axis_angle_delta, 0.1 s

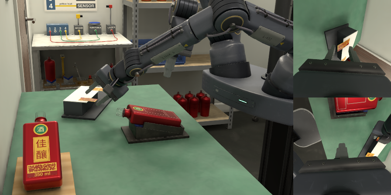R 397 -86 973, 24 -6 -97, 94 -24 24, 0. L 625 -185 894, 34 -69 -64, 51 -44 74, 43. Base. Camera 1059 929 1291, -47 -82 -32, -87 49 2

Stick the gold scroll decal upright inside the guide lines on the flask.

right gripper: 0.0
left position: 0.0 0.0 0.0; rotation: -0.32 -0.90 0.31 0.1; gripper: 0.3
base: 0.0 0.0 0.0
